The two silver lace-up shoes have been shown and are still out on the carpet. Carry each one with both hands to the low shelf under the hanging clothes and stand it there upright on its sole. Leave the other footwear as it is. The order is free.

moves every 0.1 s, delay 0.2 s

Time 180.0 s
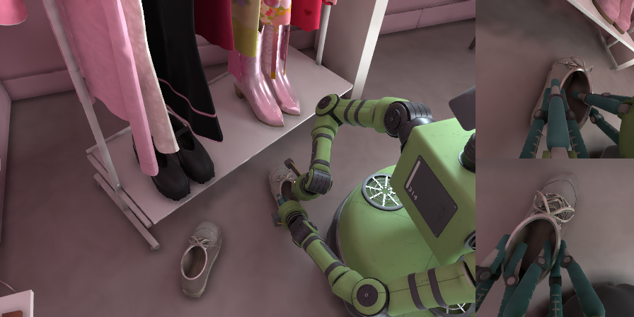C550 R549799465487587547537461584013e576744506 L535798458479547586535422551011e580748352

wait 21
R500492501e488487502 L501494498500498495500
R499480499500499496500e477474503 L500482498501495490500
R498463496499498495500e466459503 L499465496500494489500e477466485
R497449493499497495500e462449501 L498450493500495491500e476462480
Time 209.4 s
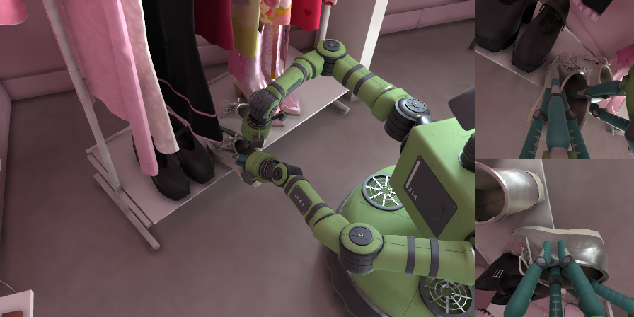C550 R509754478486597519588521458013e567698516 L500753464444550567503421561013e566712366

hold
R499501500498504500500 L498501500500500498500e501502502
R498503500496506499500 L496502501498502497500e502504507
R497505499495507498500 L496502501498502496500e503509507
R497506499495506498500 L496502501499501497500e504513506
R498505500 L498501501e503514504
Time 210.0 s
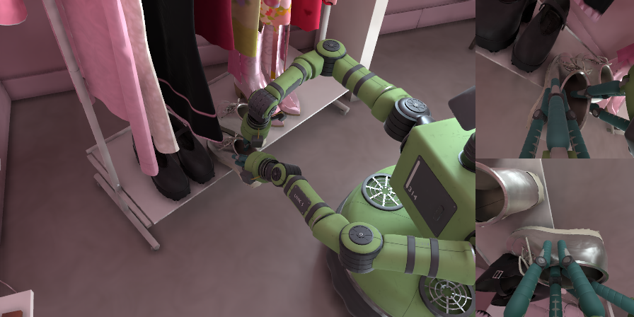C550 R508755478488598518588519456012e566699515 L499754464446552567503422563013e567713368

R499504500 L499501501e503512501
R499503500
hold
R499503501 L500500501502499499500
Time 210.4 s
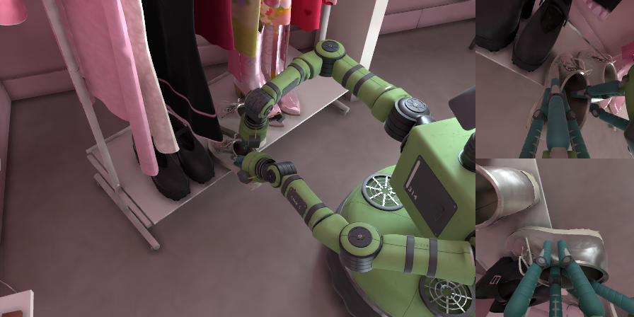C550 R508756477489598516587517454012e566699515 L499755464448554566503424565013e567716369

hold
hold
hold
R499502501499500499500 L500499501500501502510
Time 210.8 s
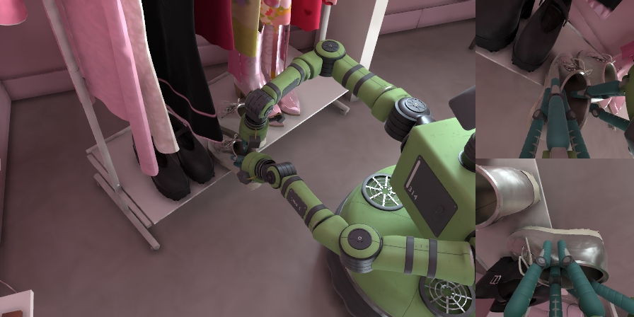C550 R508756477489598516587517454012e566699515 L499755464448553567504423564013e568717369

R499501501499496499500 L500498501498502504535
L499498500498503504500
L498499496
L501493490
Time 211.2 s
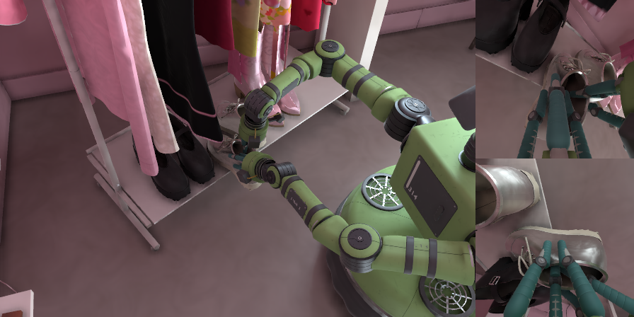C550 R508757478490598515588516455012e566699515 L499755464448553567507424565041e568717369

L508486484
L517477476
R500499500499499500500 L523471468
L527467464
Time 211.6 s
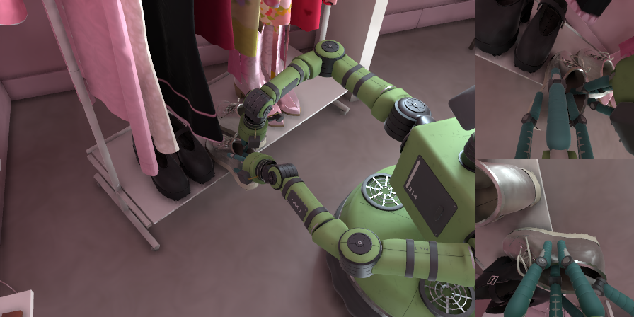C550 R508757478490598515589516457011e566699515 L500752461448553567508425565049e567716365

R500499501 L527467463e497485449
R496499508 L521475472
R491500516 L514484481
R486500525500499501500 L508491489
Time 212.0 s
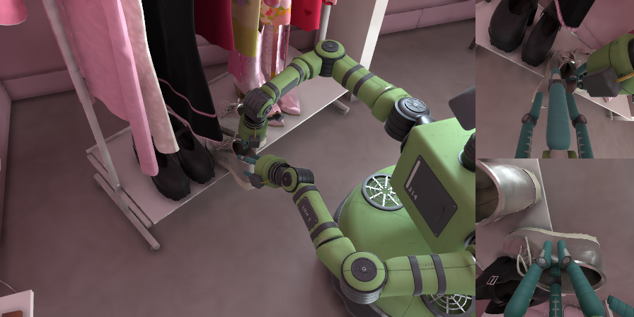C550 R508757478490598515589515457011e566699515 L508742451448553567508425565049e565713350

R483500530 L505493493
R481500533 L504494495
R480500533500499501500e502497500 L503495496
R480502533501499502500
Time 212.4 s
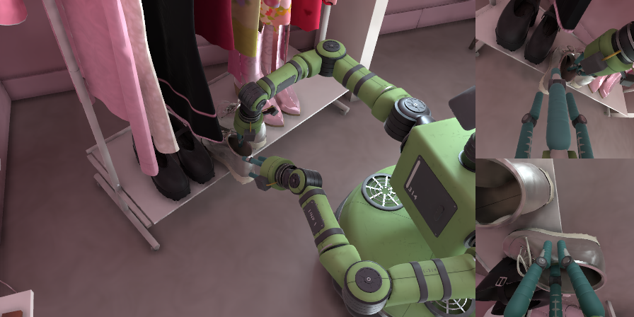C550 R503757485490598515589516458011e567699516 L511739447448553567508425565049e565711343

R479503532502499502500
R478504531503499502500
R477503530
R479502527
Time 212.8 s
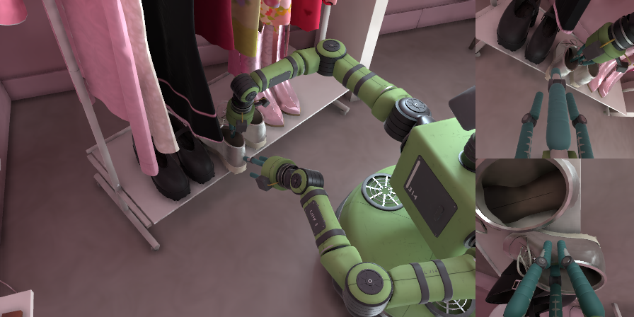C550 R497757495488598516590517459011e567698516 L511738446448553567508425565049e565710342

R481502523500499501510
R487502516500499501509
hold
hold
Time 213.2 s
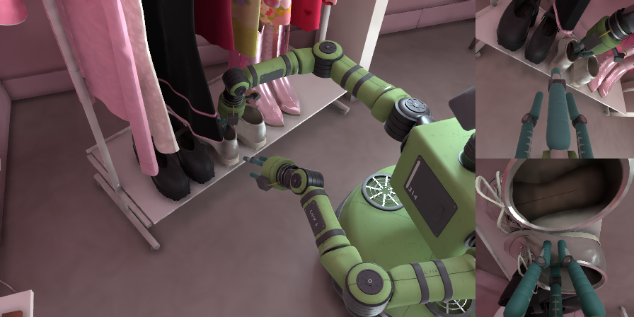C550 R490758504488598517590518460021e564699514 L511738446448553567508425565049e565710342

R499500501500500500528
R500500501
R501500501
hold
